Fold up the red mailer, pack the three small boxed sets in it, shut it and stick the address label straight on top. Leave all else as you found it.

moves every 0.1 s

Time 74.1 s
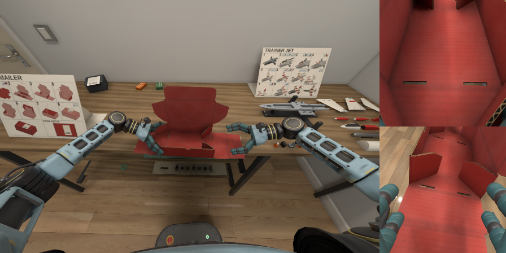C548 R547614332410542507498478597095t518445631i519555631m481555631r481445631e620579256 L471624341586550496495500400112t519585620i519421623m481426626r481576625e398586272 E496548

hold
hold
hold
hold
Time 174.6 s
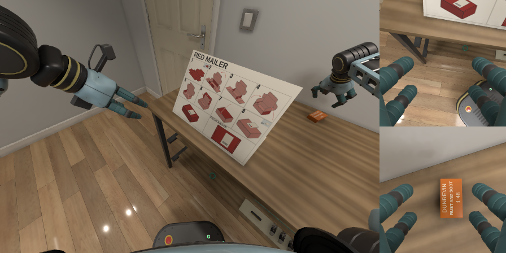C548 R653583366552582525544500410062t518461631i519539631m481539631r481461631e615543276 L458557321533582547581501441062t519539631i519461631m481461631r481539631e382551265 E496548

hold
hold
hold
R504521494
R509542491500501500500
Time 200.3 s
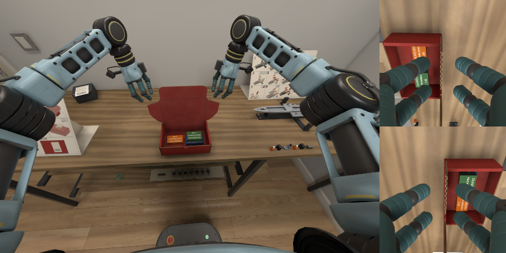C548 R532577367480598498507500400026t518479631i519521631m481520631r481480631e579542302 L455577362521598502493500600026t519521631i519479631m481479631r481521631e415542292 E496548

R495523494500501500500 L506524498500501500500
R494530494t500505500i500496500 L507531498t500495500i500505500r500495500
R494529496t500503500i500496500m500496500r500504500 L507529499t500499500i500501500m500501500r500499500
R495527497t500503499i500496499m500496499r500504499 L506526498t500492497i500512496m500512496r500488496
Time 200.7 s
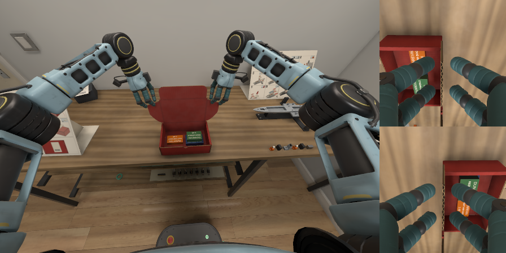C548 R530587366480598498506500400016t518485631i519516631m481515631r481485631e581546302 L457587362520598501494500600016t519516631i519484631m481484631r481516631e414547292 E496548

R495524497t500510496i500484494m500484494r500516494 L505524498t500498500i500502500m500502500r500498500
R496520498t500504499i500495499m500495499r500505499 L504520498t500493497i500510496m500510496r500490496
R497515498t500508497i500487495m500487495r500513495 L503516499t500502502i500497502m500497502r500503502e502505501
R498510498t500495503i500506504m500507503r500493503 L502509499t500502501
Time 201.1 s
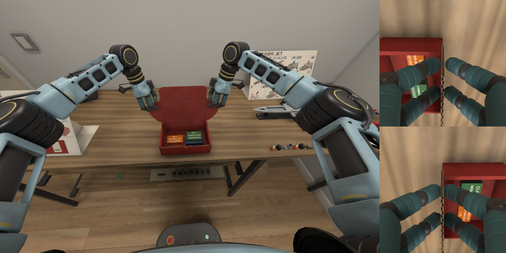C548 R528593366480598499506500400000t518492629i519507628m481507629r481492629e581550302 L458594362520598501494500600006t519511630i519490630m481490629r481510630e413550292 E496548

Rt500494503i500508504m500508503r500492503 L501504499r500505502
R499504499t500492503i500510504m500510503r500491503
Rt500497500i500504501m500505501r500496501 Lt500501500i500499500
Rm500501500r500499500
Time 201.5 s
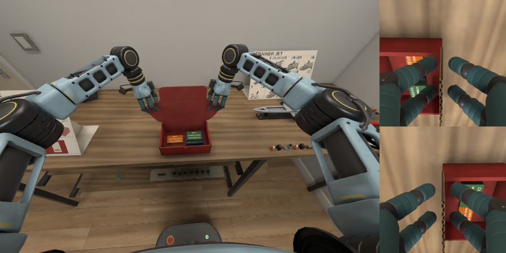C548 R528594365480598498506500400015t518485631i519515632m481516631r481484632e581550302 L459594362521598501494500600012t519514631i519486631m481486631r481514631e413550292 E496548

Rt500501499i500498499r500501499
Rt500501500m500498500
Rr500501500
R501499498m500499500
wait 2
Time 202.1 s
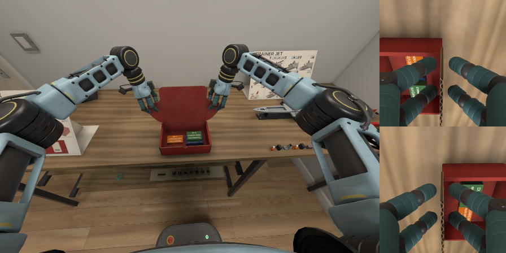C548 R528594365480598499506500400012t518486631i519514631m481514631r481486631e581550302 L459594362521598501494500600012t519514631i519486631m481486631r481514631e413550292 E496548

hold
R500499499t500505500i500495500m500495500r500506500 Lt500495500i500505500m500505500r500495500
hold
Rt500505500i500495500m500495500 Lt500495500m500505500
Rt500505500i500495500m500494500r500506500 Lt500495500i500505500m500506500r500495500
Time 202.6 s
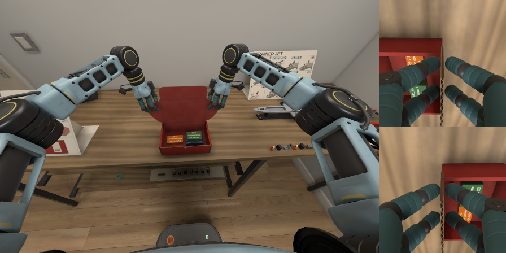C548 R528594365480598498506500400004t518490631i519510631m481510631r481490631e581550302 L459594362521598501494500600003t519510631i519490631m481490631r481510631e413550292 E496548

Rt500505500i500495500m500495500r500506500 Lt500495500i500505500m500506500r500495500
Rt500501499i500499499m500499499r500502499 Lt500499500i500505500m500501499r500495500
Rt500512493i500481489m500481489r500520488 Lt500493496i500510495m500512494r500490495
Rt500523485i500465474m500465474r500536473 Lt500481488i500528481m500530480r500473482
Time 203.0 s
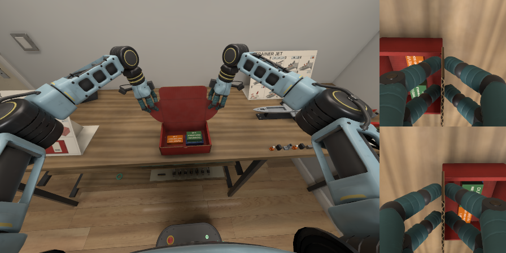C548 R528594365480598498506500400000t518493631i519508631m481508631r481493631e581550302 L459594362521598501494500600000t519508631i519492632m481492632r481507632e413550292 E496548

Rt500530478i500457461m500457460r500543460 Lt500471479i500540464m500542464r500460465
Rm500458461 Lt500470477i500542460m500544459r500459461
Lt500471478i500542461m500543460r500460462
Rr500541462 Lt500471479
Rt500528480
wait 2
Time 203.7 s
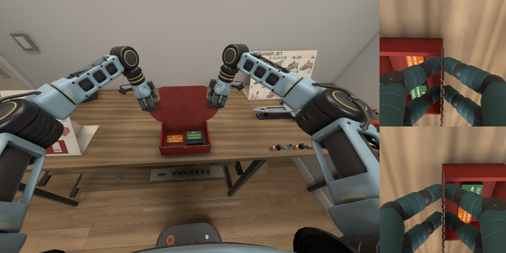C548 R528594365479598498506500400000t518494629i519506630m481506630r481494630e581550302 L459594362521598501494500600000t519506630i519494630m481493631r481505630e413550292 E496548

R500499495500510500500 L500499496500490500500
R500499492500520500500e511496495 L501499492500480500500
R499499489500528500500e515497494 L502499490500472500500e486501492
R498498489500530500500 L503499489500470500500e487498493
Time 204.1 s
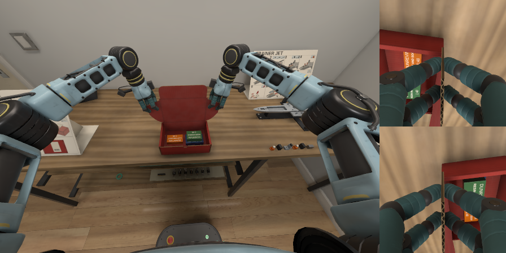C548 R528594364480598501493500400000t518494629i519506630m481506630r481494630e585549301 L459594360520598504481500598000t519506630i519494630m481493631r481505630e410550290 E496548

R497498489500531501500 L504499490500470500500
R497499489500531500500 L504500490500469500500
R496500490500531500500 L505500491500469500500
R495499491500531500500 L506500491500469500500
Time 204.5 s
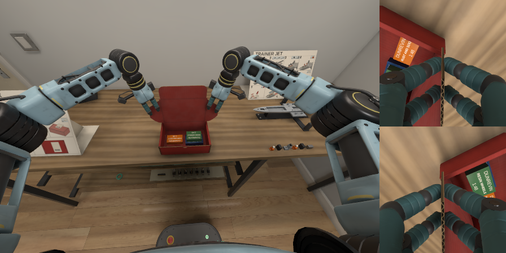C548 R527594361482598510454500411000t518494629i519506630m481506630r481494630e589549299 L460594357517598512444500583000t519506630i519494630m481493631r481505630e406549288 E496548

R494499491500531500500 L507500491500469500500
R493499492500531501500 L507499492500469500500
R493499492500531501500 L508499493500469500500
R492499492500531501500e496495502 L508499494500469500500e506494503
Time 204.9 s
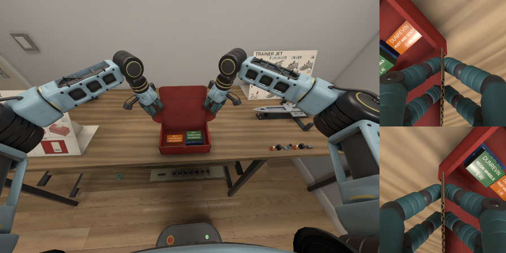C548 R526594359486598515429500430000t518494629i519506630m481506630r481494630e590549299 L462594355512598517421499562000t519506630i519494630m481493631r481505630e405549288 E496548

R492499493500531500500 L509500495500469500500
R491499494500531500500 L509499495500469500500
R491499495500531500500 L509500495500469499500
R491499495501531501500 L509500495501469499500
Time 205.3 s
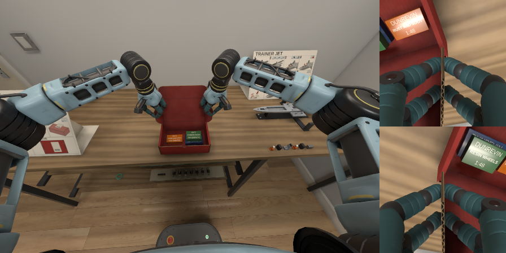C548 R523594357493598519407500464000t518494629i519506630m481506630r481494630e587547300 L465594354505598520403500525000t519506630i519494630m481493631r481505630e408547289 E496548

R491500494503530501500 L509500495502470499500
R491501492505530501500 L510501494504471500500
R492502489508528502500e497497501 L510502491508472499500
R493505486513525503500e504497498 L508505487514475499500
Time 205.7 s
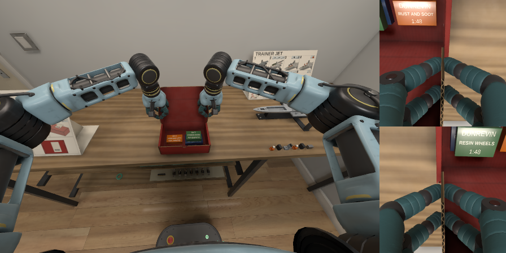C548 R520594355499597526400500497000t518494629i519506630m481506630r481494630e585546300 L468594352498597525400500491000t519506630i519494630m481493631r481505630e410547290 E496548

R496508482520517504500 L505509482520482499500
R499512477525510503500 L503512477525490500500t500472480e481502489
R501515475529503502500 L502516475528497501500e480505488
R503518475530499501500 L501518475530501502500e483507489
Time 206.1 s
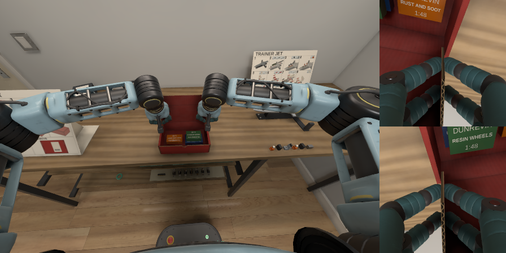C548 R519598349502587550401495512000t518494629i519506630m481507630r481495630e591547298 L470598347493587549403505477000t519506630i519494630m481493631r481505630e404547287 E496548

R503521477530496500500 L500521477530503503500e485513491
R504523479530495499500 L499522478529505505500
R504524481529494498500 L498523481529506506500
R504523483528494497500 L498522483527506507500
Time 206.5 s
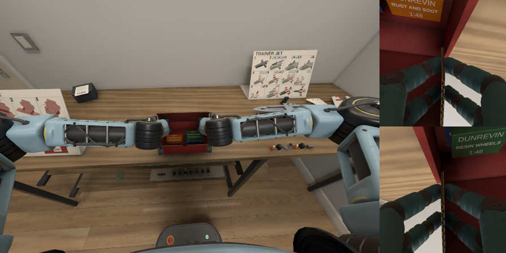C548 R520604343499564577400493504000t518494629i519506630m481507630r481495630e595552296 L469604341493564576401507484000t519506630i519494630m481493631r481505630e400552285 E496548

R503517487520495498500 L499516488520505505500
hold
hold
hold
